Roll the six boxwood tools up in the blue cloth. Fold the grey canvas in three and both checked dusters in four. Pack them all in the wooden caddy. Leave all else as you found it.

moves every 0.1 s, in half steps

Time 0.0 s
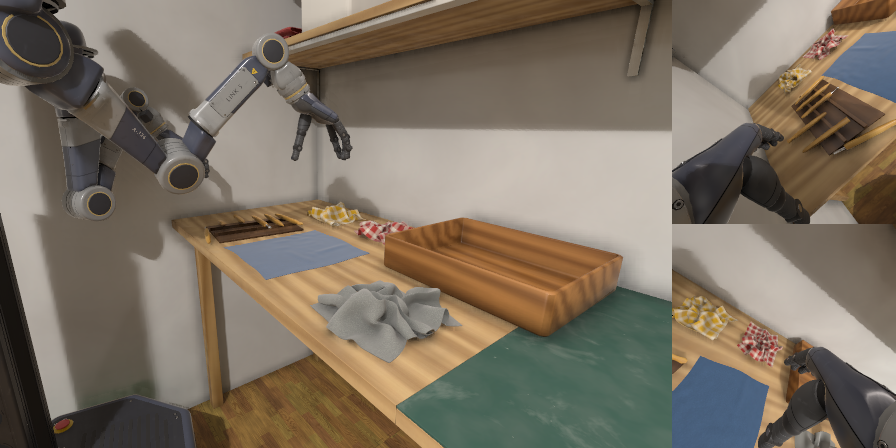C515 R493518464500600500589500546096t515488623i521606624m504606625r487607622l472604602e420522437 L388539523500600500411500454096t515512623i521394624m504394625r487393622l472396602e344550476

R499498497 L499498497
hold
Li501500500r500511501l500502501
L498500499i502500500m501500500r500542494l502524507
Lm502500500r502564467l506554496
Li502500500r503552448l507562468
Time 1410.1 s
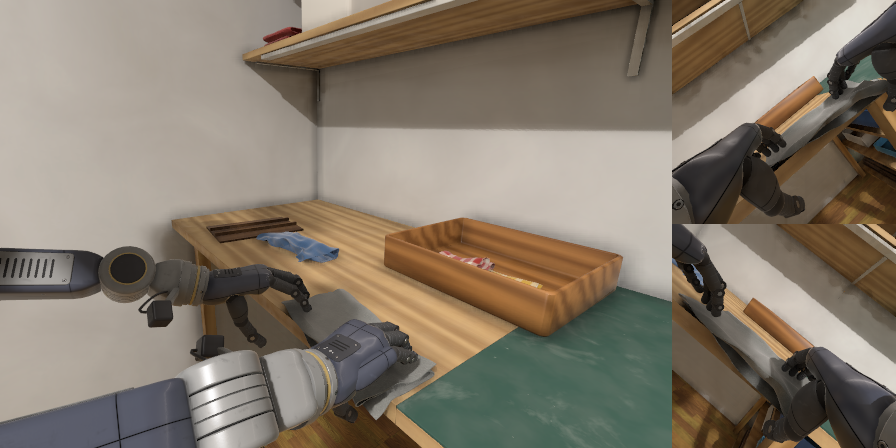C515 R515580349536583542554445564075t515502624i521592625m504592625r487592622l473594607e426544259 L482579381552583521423556468075t514498624i521408626m504408625r487408622l473410609e367542329

R498500499 L508500506
R498502499 L516500512
L521500517
R500502500 L522500515
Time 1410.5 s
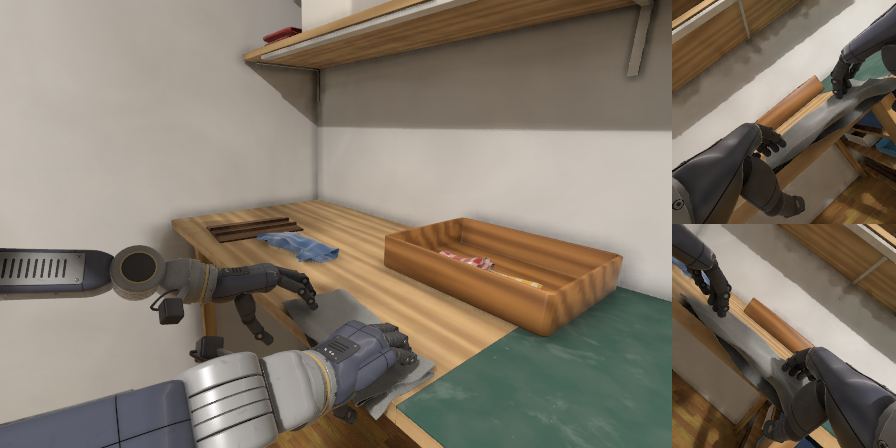C515 R515580349536583542554445564075t515502624i521592625m504592625r487592622l473594607e426544258 L485579384552583521423556468075t514498624i521408626m504408625r487408622l473410609e370543331

R500504500 L515502510
L508502506
R499502497 L505504504
L502508501
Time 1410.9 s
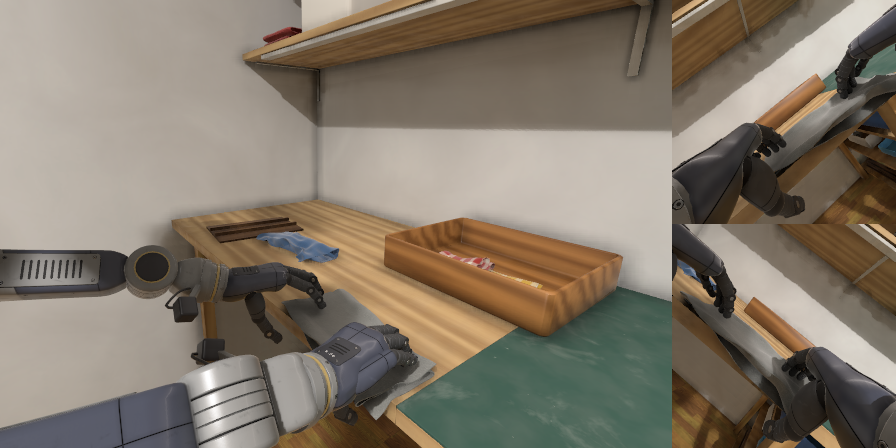C515 R515581349536583542553445564075t515502624i521592625m504592625r487592622l473594607e427545258 L488580386552583521423556468075t514498624i521408626m504408625r487408622l473410609e373545333

R498500499 L500510500
R498500499 L500506500
L496504498
R498500499 L493502497
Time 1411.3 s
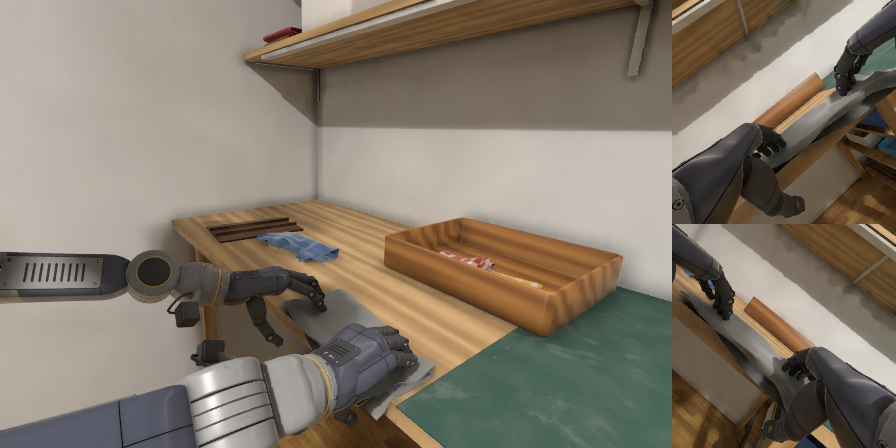C515 R515581349536583542554445564075t515502624i521592625m504592625r487592622l473594607e427545258 L488582386552583521423556468075t514498624i521408626m504408625r487408622l473410609e372545334

L490500493
L488500492m500501500
L488500492
L488500492
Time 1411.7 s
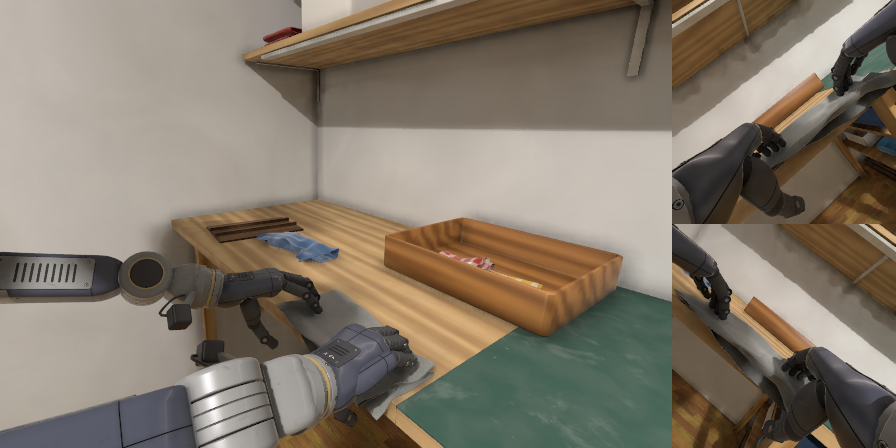C515 R515581349536583542554445564075t515502624i521592625m504592625r487592622l473594607e427545258 L486582384552583521423556468076t514498624i521407625m504407625r487408622l473410609e370544333

L487500494m500502500
L487500494i500502500
L488500492
L492500494
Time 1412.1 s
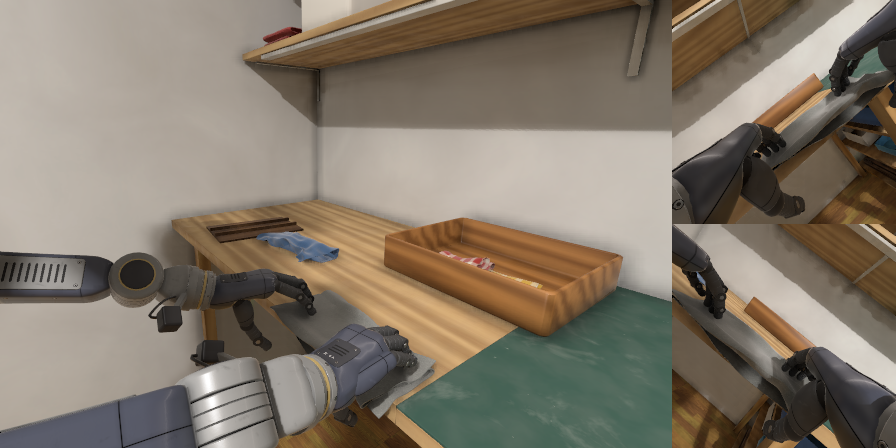C515 R515581349536583542553445564075t515502624i521592625m504592625r487592622l473594607e427545258 L484582383552583521423556468075t514498624i521408625m504408625r487408622l473410609e368543332

hold
hold
L498500499
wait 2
L495500497
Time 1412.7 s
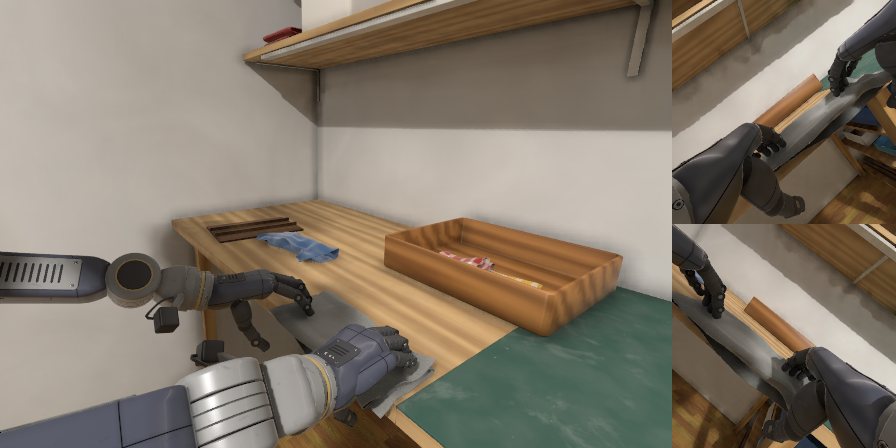C515 R515581349536583542553445564075t515502624i521592625m504592625r487592622l473594607e427545258 L483582383552583521423556468075t514498624i521408625m504408625r487408622l473410609e367543332

L494500495
L494498495
R500498500 L496496498
R500494500 L498492499
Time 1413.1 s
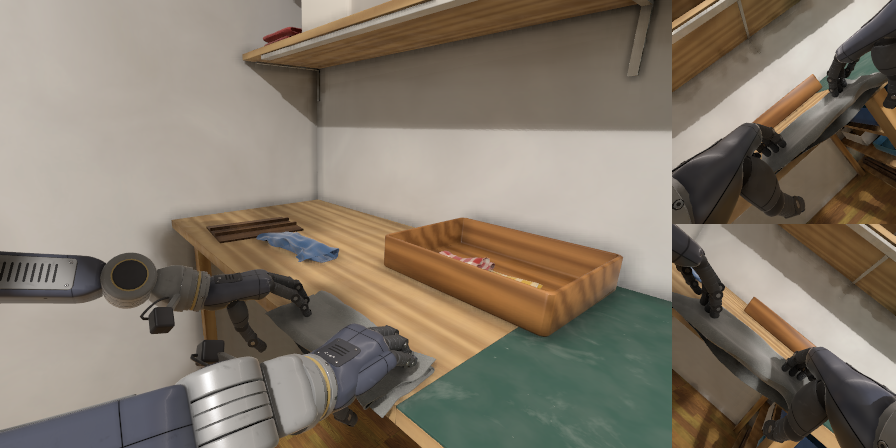C515 R515581349536583542554445564075t515502624i521592625m504592625r487592622l473594607e427545258 L482581382552583521423556468075t514498624i521409625m504408625r487408622l473410609e366542332

R500490500 L500486500
R502490501 L502486501i500499500m500499500
R504492502 L505490503e512500495
R505492504 L514494509e519506498
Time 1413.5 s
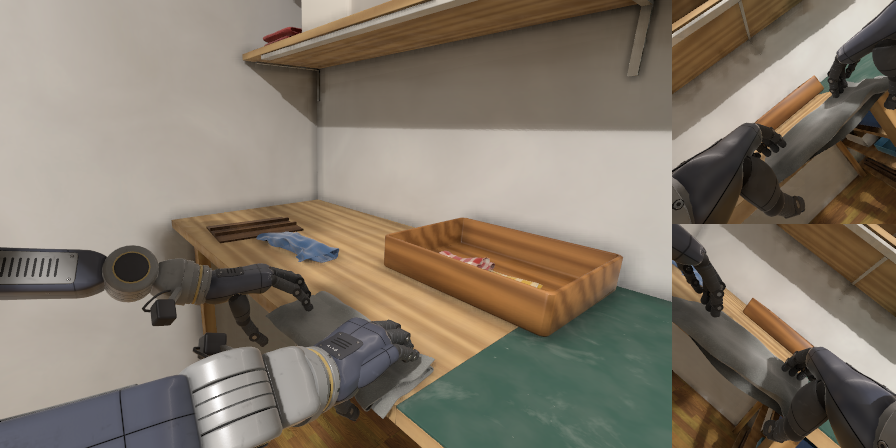C515 R515579349536583542553445564075t515502624i521592625m504592625r487592622l473594607e427545259 L483579382552583521423556468075t514498624i521408625m504408625r487408622l473410609e368542330

R506494505l500499500 L523498511e527510504
R508496506 L527498513e530512508
R508496506t500501500i500499500m500499500r500499500l500499500 L526498515e529512510
R506496505l500499501 L522498510e524510510
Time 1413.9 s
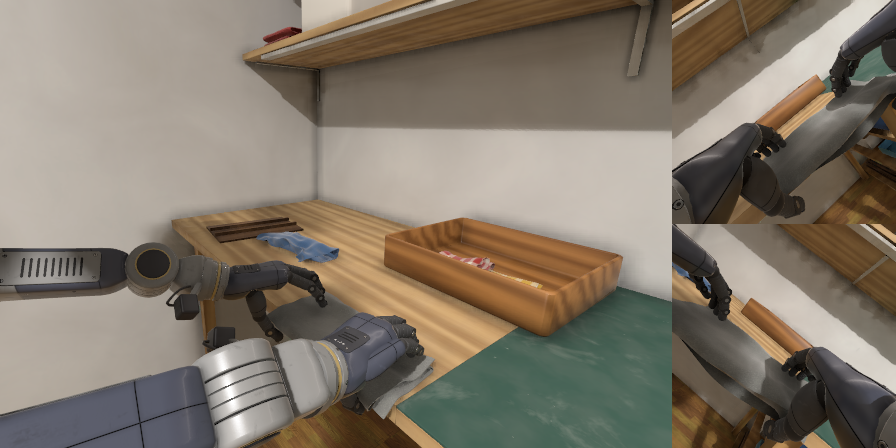C515 R518578351536583542554445564074t515502624i521591625m504592625r487592622l473593608e428545261 L489579386552583521423556468075t514498624i521408625m504408625r487408622l473410609e374544331

R503496504t500502501i499500500m500499500r500497500l500498501 L516496508t501499500r500502500l500499500e516506508
R499494502i500499500m500498500r500499500l500497501 L507496503t501494500i500503500m500501500r500505500l500501500e507502503
R496494498t500504500i500496500m500496500r500497500 L500494500t500496500m500503500r500503500l500499500e503500499
R495494496t500505500i500498500m500499500r500496500l500497501 L495494496t500496500i500502500m500502500r500504500l500502500e497500496
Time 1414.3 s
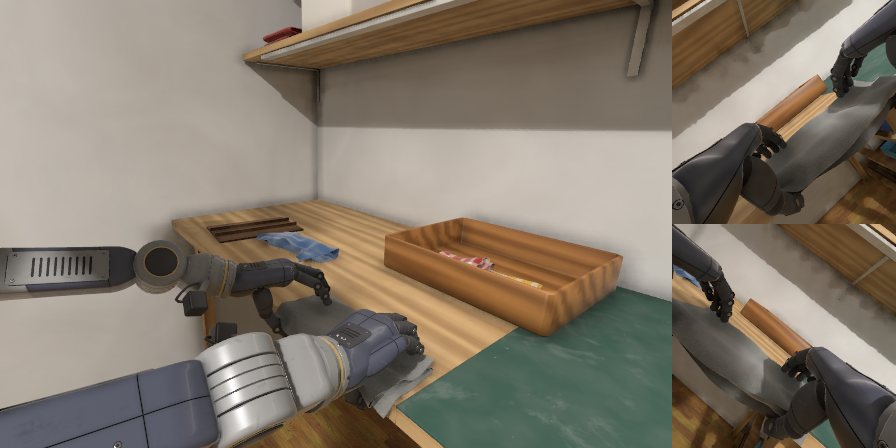C515 R518577351536583542554445564069t515505625i521589625m504589625r487589622l473590609e428545261 L491578386552583521423556468069t515494624i521411625m504410625r487412622l473410609e376545332

Rt500501500i500497500m500497500r500497500l500497501 L493492497t500492500i500504500m500504500r500504500l500503500e495498496
R495494496t500501500i500499500m500499500r500494500l500495500 L493494497t500499500i500500499m500501500e495498496
R495494496t500505500i500496500m500498500 L495494497t500496500i500503500m500502500r500503500l499502500e497498496
R495496496t500504500i500495500m500495500 L495494497t500492500i500505500m500504500r500503500l499503500e497498496
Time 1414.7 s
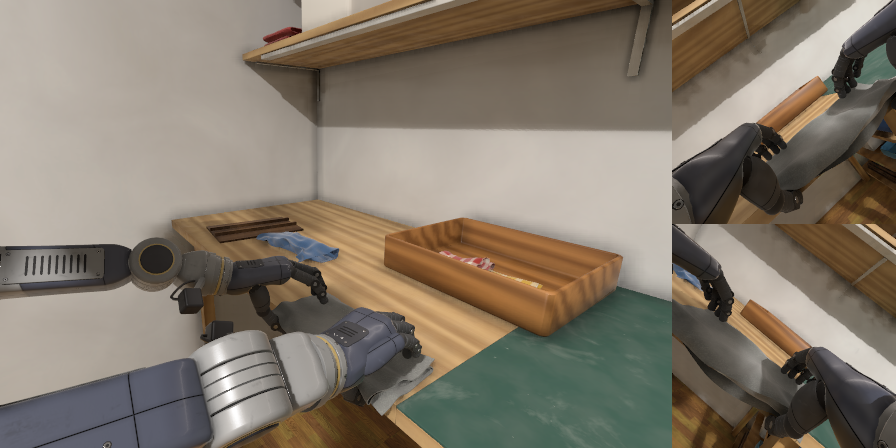C515 R517577350536583542554445564065t515507625i521587625m504587625r487584622l473585609e427545261 L490577386552583521423556468064t515491624i521412625m504412625r487416622l473414609e375545331

R495496496t500504500i500495500r500496500l499497500 L493494497r500503500e495496496
R496496494t500504500i500495500m500495500 L493496497t500499500i500503500r500503500l500503500e495496496
R496494494i500495500m500495500r500495500l500495500 L495496497t500498500i500505500m500505500r500505500l500505500e497498496
R495494496t500504500i500495500m500495500 L495496497i500505500m500505500e497498496
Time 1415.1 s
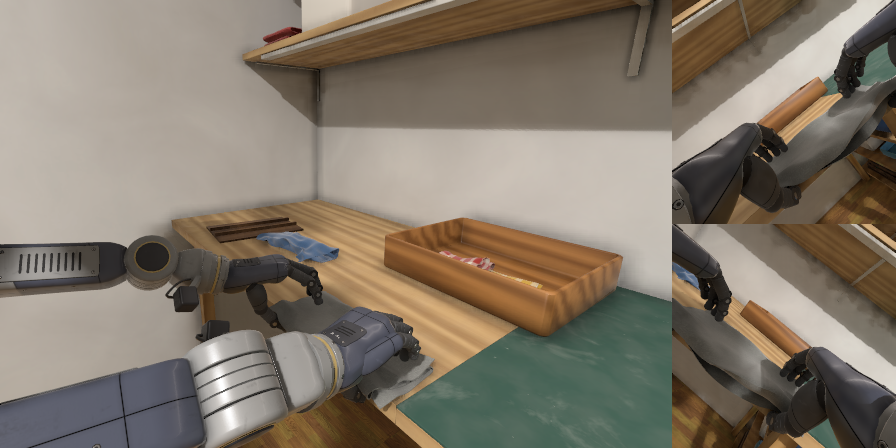C515 R516576349536583542553445564052t515513625i521579625m504580625r487579622l472580609e426545261 L488576385552583521423556468052t515485624i521419625m504417625r487421622l472419609e374544330

R495496496t500504500i500495500m500495500r500495500l500495500 L493496497t500496500i500505500m500509500r500505500l500505500e495498496
R495498496t500504500i500495500m500495500 L493496497t500496500i500505500m500505500r500504500l500504500e495498496
R494498495t500504500i500495500m500495500r500495500l500495500 L493496497t500496500i500505500m500505500r500505500l500505500e495498497
R494496495t500504500i500495500m500495500r500496500 L495496497t500496500i500505500m500505500r500505500e496498498
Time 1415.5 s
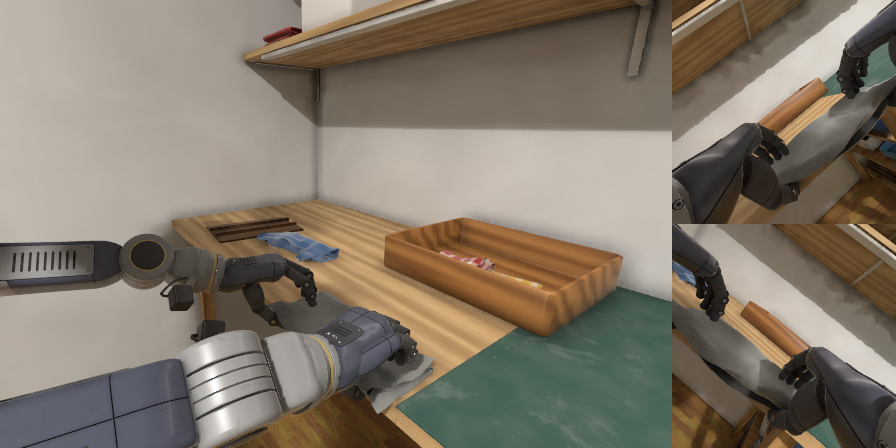C515 R516575348536583542554445564043t515517625i521574625m504575625r487574622l472576609e425544260 L487575385552583521423556468042t515481624i521425625m504424625r487425622l472424609e373544329

R495496496t500505500i500495500m500495500r500494500l500495500 L495496497t500496500i500505500m500505500r500505500l500505500e496498498
R495496496t500505500i500496500m500495500 L495498497t500496500i500505500m500505500r500504500e495496497
R495498496t500505500i500495500m500495500r500495500l500495500 L493498497t500496500i500505500m500505500r500505500l500505500e495496497
R495498496t500505500i500496500m500495500l500496500 L492498498t500496500i500505500m500505500e495498497
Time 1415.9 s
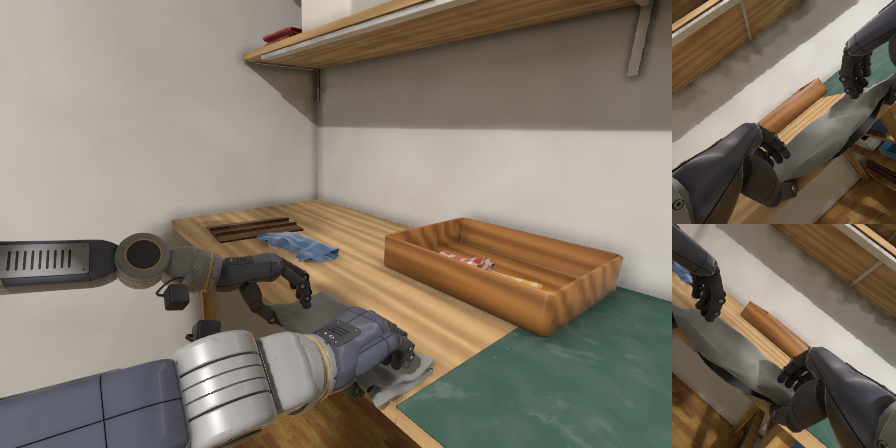C515 R515575348536583542554445564030t515523625i521568625m504568625r488567622l472570609e424543259 L486575384552583521423556468030t515476625i521432625m504431625r487432622l472430609e372543329

R496498494t500505500i500495500m500495500r500495500l500495500 L494498499t500495500i500505500m500505500r500505500l501505500e496498498
R496498494t500505500i500496500m500496500l500496500 L495498497t500495500i500505500m500505500e496498498
R495498496t500506500m500497500 Lt499495500e496498498
Rt500505499i500497500r500494500l500494500 L496498498t500496499r500505500l500505500
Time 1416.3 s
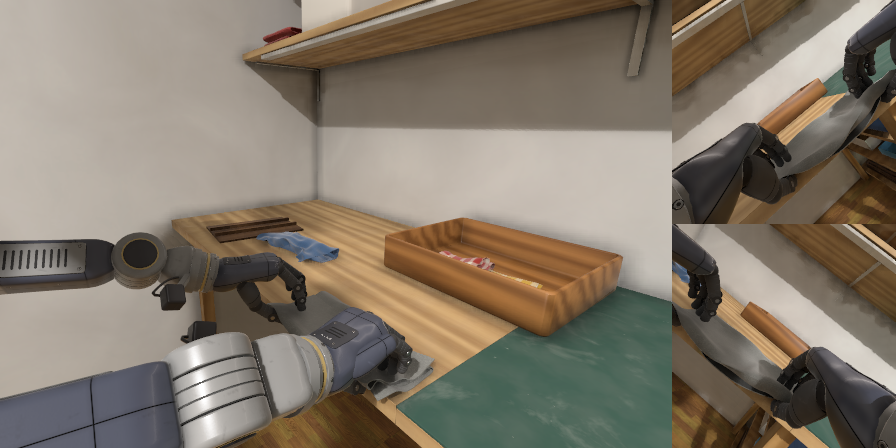C515 R514575347536583542554445564020t515528625i521563626m504564625r488563622l472566609e423543259 L485575384552583521423556468019t515471625i521437625m504436625r487436622l473434609e371543328

Rt501510498i500495499m500497499r500494500l500494500 L498498499t500498500r500501500l500501500
Rt501511497i500493498m500496499r500494500l500494500
Rt500506498i500496499 Ll500498500
Rt500501500r500498500l500497500 Lr500499500
Rt499497501r500498500
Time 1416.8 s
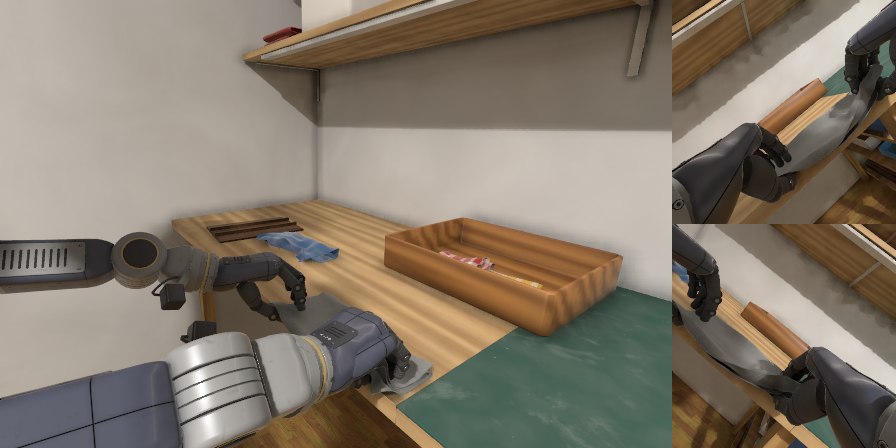C515 R514575347536583542554445564007t516537623i521558624m504559624r487556622l472558609e423543259 L485575384552583521423556468017t515469625i521437625m504437625r487437622l473435609e371542328

Rt499497501i500501500
Rt499497501l500499500
Rr500499500
Ri500500501m500500501
Rt500499500
Rl500499500
Rt500501500i500498500m500499500r500499500 Lt500496500i500503500m500504500r500504500l500503500
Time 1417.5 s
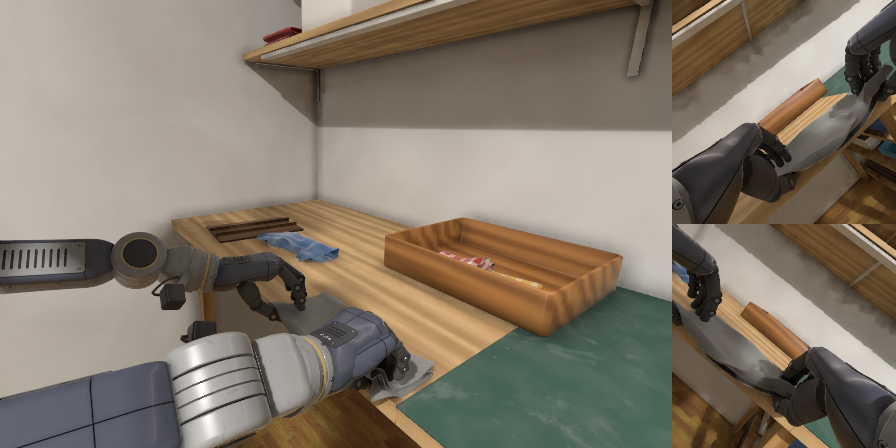C515 R514575347536583542554445564011t515534624i521559625m504559625r487554622l472557609e423543259 L485575384552583521423556468017t515469625i521437625m504437625r487437622l473435609e371542328

R498500499t501506499i500496499m500498499 L496500498t500496499i500501500m500501500r500506500l500506500
R497500496t501508498m500497499l500499500 Lt500497500i500502500m500503500r500503500l500502500
R495502496i500497499r500499500 L496500498t500497499i500502499r500505500l500505500
Ri500497499l500499500 L495500497t500493498i500504499m500502499
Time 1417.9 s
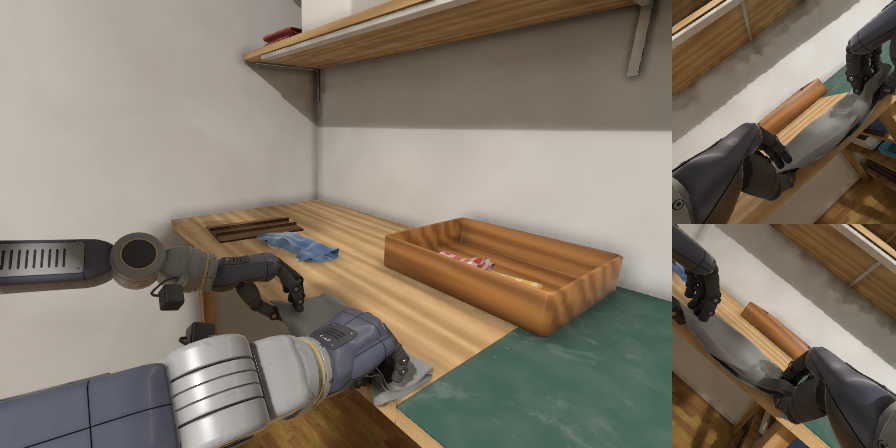C515 R514575346536583542554445564003t516538623i521556625m504557625r488554622l472555609e423543258 L485575384552583521423556468011t515466624i521439625m504440626r487441622l472439609e371542328

R497500496t500507498i500495498m500498499 L495500497t500496500i500504500m500505500r500506500l500505500
R497500496 L496500498m500505500r500506500l500505500
R497500496r500499500l500499500 L496500498i500503500r500506500l500505500
Rt501507498m500498500 Lt500497500i500504500m500505499r500506500l500505500
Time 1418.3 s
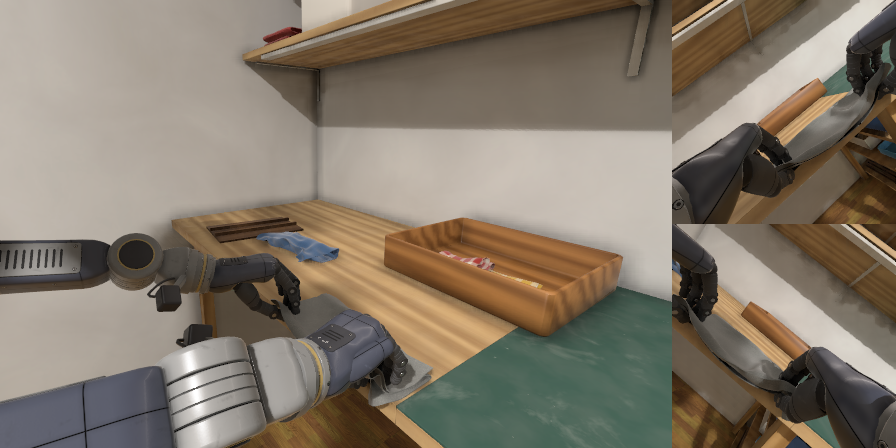C515 R513575346536583542554445564001t516540623i521556625m504556624r487553622l472554609e423542257 L484575384552583521423556468003t515462624i521443625m504445626r487449622l472446609e370542328

Lt500496500i500504500m500505500l500505500
Ri499494499 Lt500495500i500505500m500505500
Ri499494498m500497499r500499499l500499500 Lt500494500i500506500m500506500
Rt500508497 Lt500496499i500507499m500507499
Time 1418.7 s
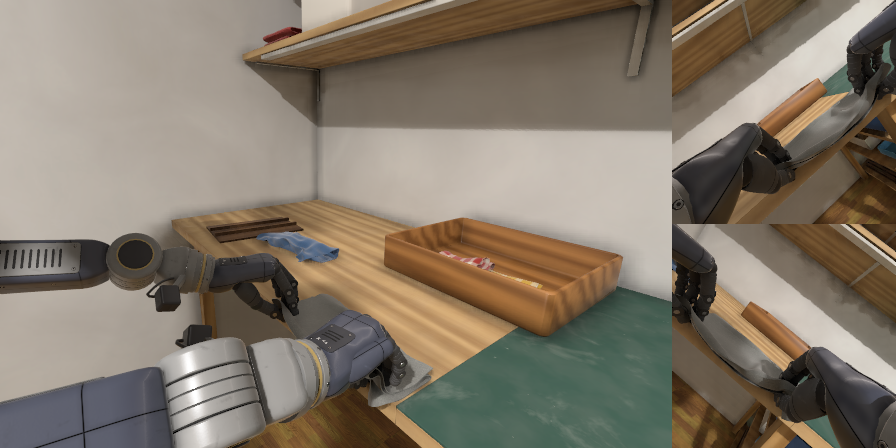C515 R513575346536583542554445564001t516540623i521555625m504556625r487552622l472554609e423542257 L484575384552583521423556468001t515463626i521446626m504447627r487453622l472450609e370542328

Ri500493498m500497499r500498500l500499500 Lt500497498i500508498
Lt500489497i499506498m500505497
Lt501482495i499507498m500505497
Rm500497499 Lt501477493i499508497m501506496
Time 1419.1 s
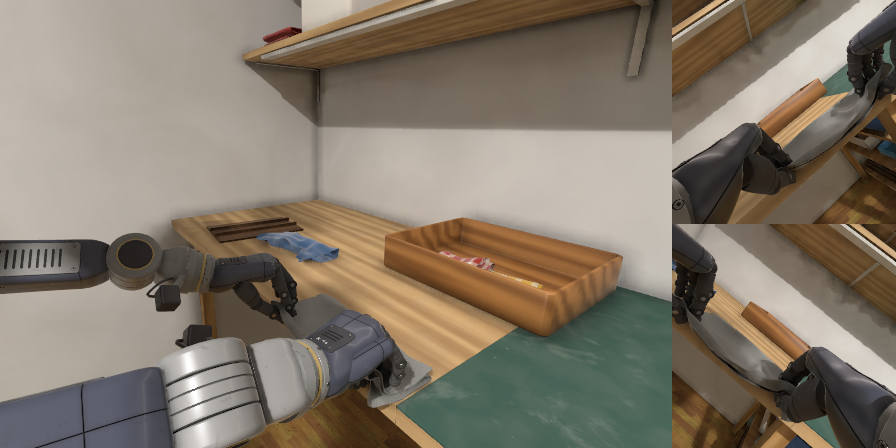C515 R513575346536583542554445564000t516540623i521555625m504555625r487551622l472553609e423542257 L484575384552583521423556468001t515465626i521449626m504449627r487453622l472451609e370542328

Rl500499500
hold
Rt501509497
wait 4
R500494500 L500496500
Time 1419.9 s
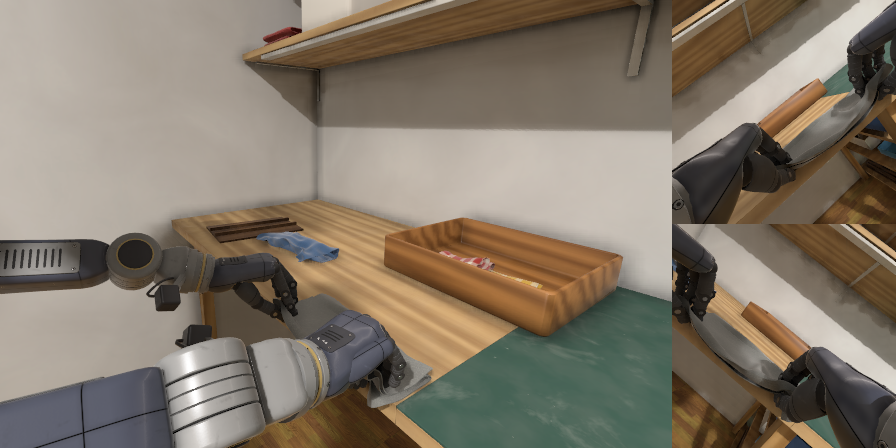C515 R513575346536583542553445564000t516540623i522555625m504555625r487551622l472552609e423542257 L484575384552583521423556468000t516463626i522447626m504449627r487453622l472451609e370542328

R500488500 L500490500499500502500
R502482501499500502500 L502484501498500504500
R504480502498500504500 L504480502498500504500
R503478504496500503500 L504478502
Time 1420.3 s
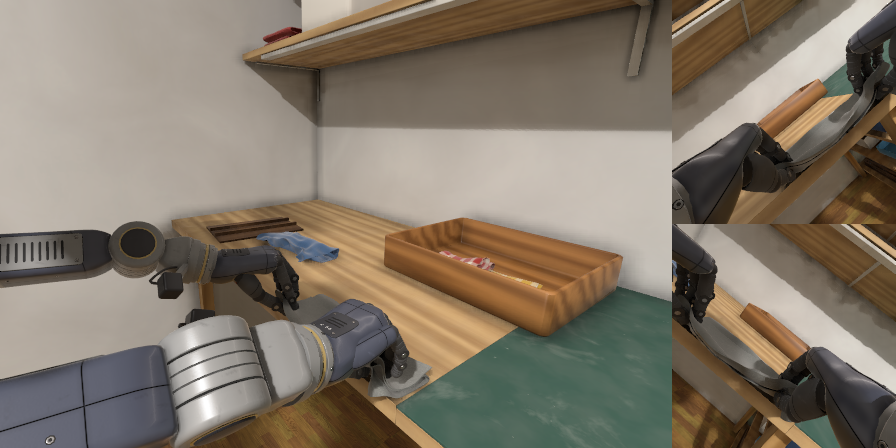C515 R514572346535584542554446564000t516540623i522555625m504555625r487550622l472552609e422542260 L484572384550584520422554468000t516462626i522447626m504449627r487453622l472451609e373542326

R503478504496500503500 L503478504500500504500
R506476505496500503500 L506476505499500506500
R510472507496500503500 L512472508497500505500
R512472508496500505500 L514472509497502505500
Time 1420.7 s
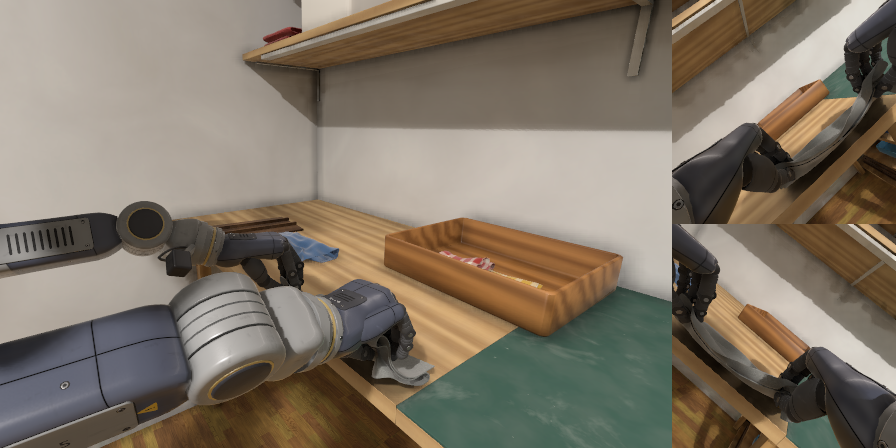C515 R516566347532586539556450566000t516540623i522555625m504555625r487550622l472552609e423543264 L487566385546587519420550467000t516462626i522447626m504449627r487453622l472451609e377543325

R510474507496500505500 L513474511497500505500
R508478506496500503500 L511476510498500504500
R506482505496500503500 L506482505498500504500
L504490502
